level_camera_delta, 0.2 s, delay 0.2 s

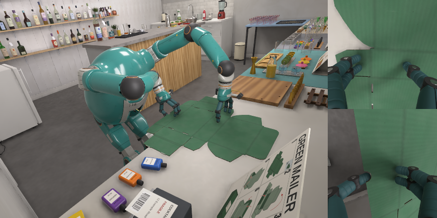R -11 533 913, 37 88 -30, 68 -47 -57, 46, tips 0 -31 135, 12 32 137, -12 32 136. L 239 506 836, -2 100 2, -64 0 -77, 85, tips 0 51 146, 12 -51 146, -12 -51 147. Base. Camera 1326, -5 47 88, 99 11 0

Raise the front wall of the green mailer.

R518434485501500501494t500505495i500495495m500495495 L500508500500500501501t500501500i500500501m500501500 B500500500
